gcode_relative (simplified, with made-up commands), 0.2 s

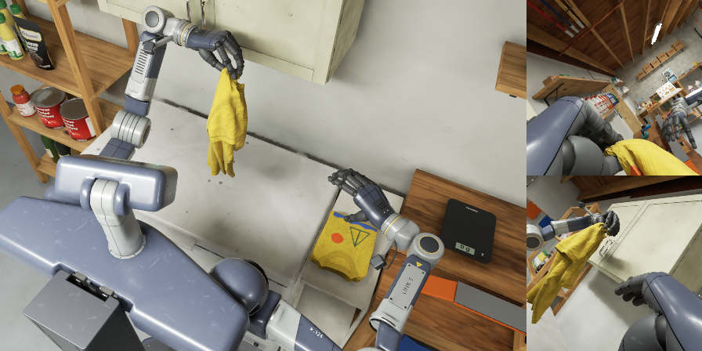R 430 -321 382, 33 69 -64, 27 58 77, 96, tips 15 -12 123, 21 106 124, 4 107 125, -13 107 122, -28 104 102. L 511 31 580, -4 -73 -68, 2 68 -73, 0, tips 14 -39 125, 23 -51 126, 3 -53 127, -12 -48 122, -28 -49 109. Base. Camera -224 -374 1211, 59 24 -77, 44 -90 5

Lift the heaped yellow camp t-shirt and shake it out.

T2 G91 G1 X-2.2 Y4.9 Z1.4 A-0.6 B-0.4 C-5.8 S0.0
